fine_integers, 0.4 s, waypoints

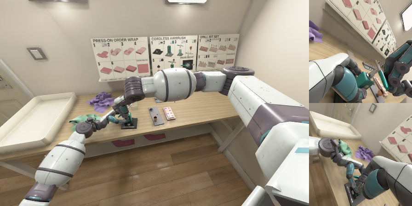R 668 -101 155, -1 0 -100, 97 26 -1, 0, tips 20 52 152, 30 65 154, 6 63 152. L 725 -118 69, -44 -86 -26, -89 45 0, 31, tips 22 -32 153, 30 -84 155, 6 -84 154. Camera 208 -42 609, 67 -38 -64, -50 -87 0
66812,-10116,15537,-19084,-24900,111,0,2041,5240,15185,2961,6459,15445,565,6340,15230,72497,-11791,6881,9916,-16229,7683,3112,2169,-3238,15297,2954,-8359,15452,586,-8422,15420

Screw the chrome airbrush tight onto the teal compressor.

68502,-11264,19524,-17665,-25901,109,2848,2155,3263,15363,2977,8077,15522,564,8298,15483,72452,-11770,6902,9930,-16238,7694,1663,2280,-4494,15008,3007,-7483,15231,621,-7928,15282
